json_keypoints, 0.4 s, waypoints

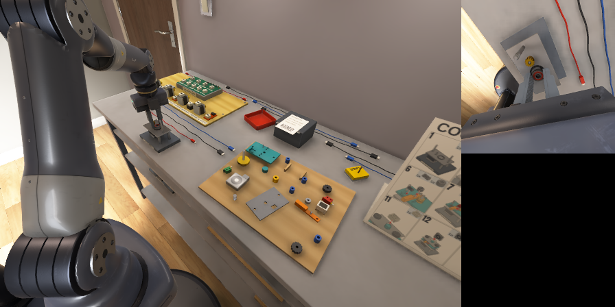R 471 314 83, -1 -1 -100, 95 -32 -1, 21. Base. Camera 99 -297 522, 60 44 -67, 59 -81 0
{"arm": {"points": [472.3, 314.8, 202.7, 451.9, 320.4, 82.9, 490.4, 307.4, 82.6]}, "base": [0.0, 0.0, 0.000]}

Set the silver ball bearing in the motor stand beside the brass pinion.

{"arm": {"points": [471.3, 314.4, 191.5, 460.6, 316.7, 71.6, 479.6, 310.3, 71.5]}, "base": [0.0, -0.1, 0.000]}
